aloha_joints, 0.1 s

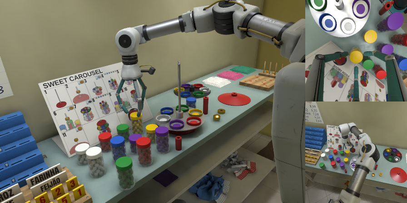R joints 110 19 -116 62 -67 79 116, 669 -54 106, 0 0 -100, -21 98 0, 58, tips 0 -36 199, 31 18 199, -31 18 199. Torso joints 287. Base. Camera -36 434 527, 70 -58 -41, -66 -75 -6
[1.924, 0.324, -2.032, 1.085, -1.167, 1.371, 2.023, 0.33, 0.000, -0.036, 0.199, 0.031, 0.018, 0.199, -0.031, 0.018, 0.199, 0.287, 0.000, 0.000, 0.000]

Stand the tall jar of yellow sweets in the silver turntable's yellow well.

[1.915, 0.320, -2.064, 1.094, -1.158, 1.334, 2.024, 0.29, 0.000, -0.032, 0.199, 0.027, 0.016, 0.199, -0.027, 0.015, 0.199, 0.286, 0.000, 0.000, 0.000]
